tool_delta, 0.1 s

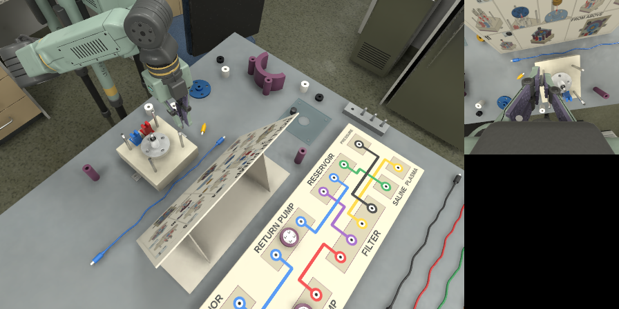R -107 582 411, 11 99 -12, -77 1 -64, 7. Base. Camera 783, 2 88 47, 100 -3 0

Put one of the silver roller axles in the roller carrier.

R481547504499499506493 B500500500
